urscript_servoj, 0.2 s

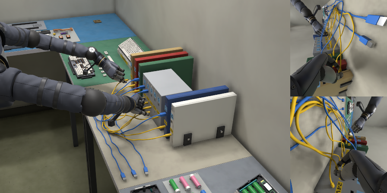R joints 78 26 -114 78 -9 -11 35, 674 -38 66, 78 0 -62, 0 100 0, 0, tips 15 36 125, 16 57 127, 6 44 67, -10 42 59, -21 40 54. L joints 49 51 -65 70 -53 29 46, 676 299 67, 79 -1 -62, 1 100 0, 0, tips 15 -39 125, 15 -61 126, 7 -43 67, -10 -41 60, -21 -40 54. Torso joints 783. Base. Camera 167 -1375 983, 31 81 -50, 94 -35 1
servoj([1.3597, 0.4478, -1.9962, 1.3637, -0.1548, -0.1931, 0.6133]) # right
rq_move(255) # right
set_thumb([0.015, 0.036, 0.125]) # right
set_index([0.016, 0.057, 0.127]) # right
set_middle([0.006, 0.044, 0.067]) # right
set_ring([-0.010, 0.042, 0.059]) # right
set_little([-0.021, 0.040, 0.054]) # right
servoj([0.8505, 0.8867, -1.1331, 1.2169, -0.9258, 0.5027, 0.8114]) # left
rq_move(255) # left
set_thumb([0.015, -0.039, 0.125]) # left
set_index([0.015, -0.061, 0.126]) # left
set_middle([0.007, -0.043, 0.067]) # left
set_ring([-0.010, -0.041, 0.060]) # left
set_little([-0.021, -0.040, 0.054]) # left
set_torso([0.783])
set_base([0.000, 0.000, 0.0000])

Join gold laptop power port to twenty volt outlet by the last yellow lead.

servoj([1.3526, 0.4390, -1.9882, 1.3352, -0.1572, -0.1757, 0.6124]) # right
set_thumb([0.016, 0.044, 0.123]) # right
set_index([0.017, 0.050, 0.125]) # right
servoj([0.8544, 0.8699, -1.1299, 1.1896, -0.9245, 0.5092, 0.8004]) # left
set_thumb([0.014, -0.043, 0.123]) # left
set_index([0.017, -0.055, 0.124]) # left
set_middle([0.007, -0.044, 0.068]) # left
set_ring([-0.010, -0.041, 0.061]) # left
set_base([0.000, 0.000, -0.0002])
